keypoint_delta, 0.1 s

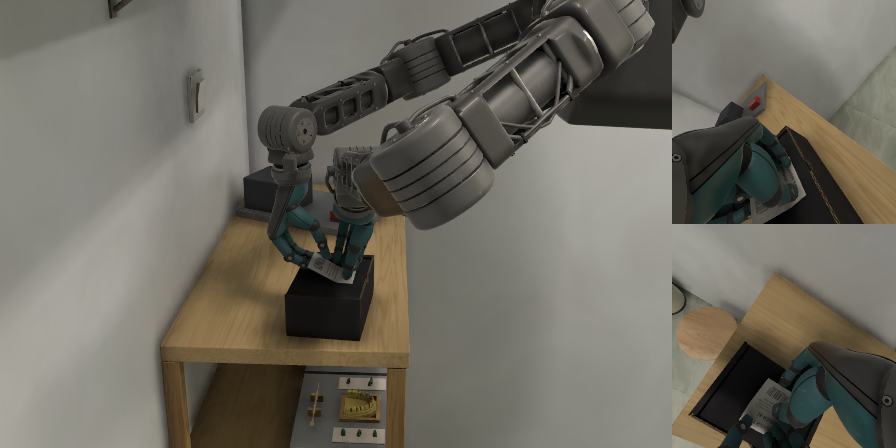R -36 510 1197, 64 76 -9, -75 65 16, 15, tips 15 33 124, 21 61 125, 4 63 125, -12 62 122. L 19 523 1188, -23 97 0, -18 -4 -98, 25, tips 15 -26 125, 21 -65 126, 4 -67 125, -12 -68 122. Base. Camera 1473, 0 35 94, 100 1 0

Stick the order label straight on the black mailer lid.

R480477507530477496467528507t500476500i500527499m500524500r500521501 L500504500500499493501500502t500500501i501496501m500500500 B500500500
